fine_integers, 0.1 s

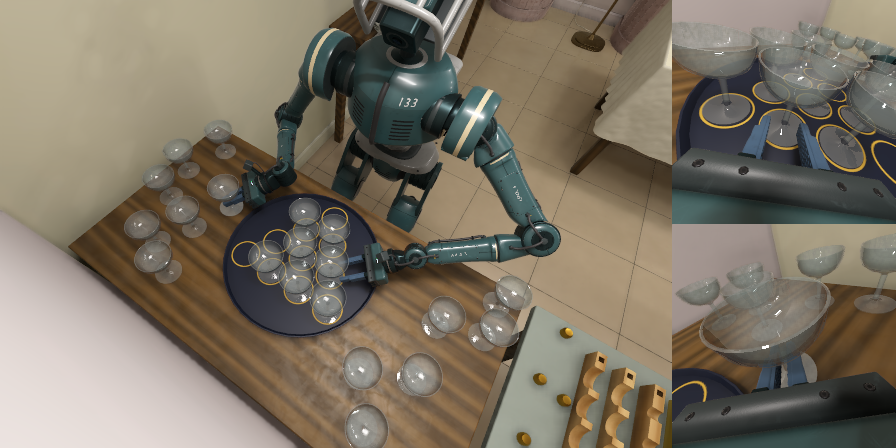R 441 -338 50, 70 -61 -37, -66 -75 -1, 9. L 435 100 43, 57 -73 -37, -79 -61 0, 37. Base. Camera 780 261 937, -45 -26 -86, -55 84 3
44128,-33811,5016,21649,-8252,14734,933,43543,9972,4277,20297,-9973,13732,3748,0,0,0

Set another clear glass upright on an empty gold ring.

44769,-32587,6116,22267,-7392,15149,636,42526,12269,4470,21297,-8731,14537,3748,-10,-3,-1
